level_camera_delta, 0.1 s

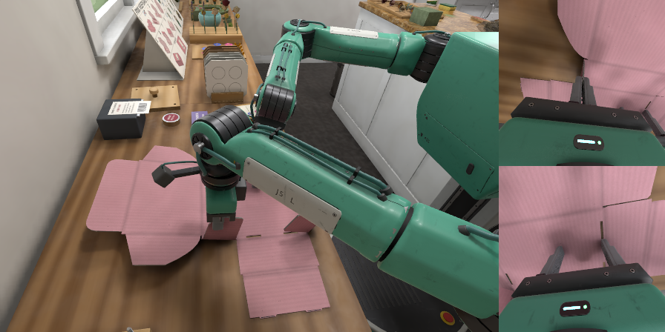R 36 493 524, -17 98 -3, -17 0 99, 75. L -40 439 321, -6 100 -1, -14 0 99, 3. Base. Camera 1310, 3 67 74, 100 -5 0

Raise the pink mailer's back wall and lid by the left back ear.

R500513502500501499501 L524493505497500503501
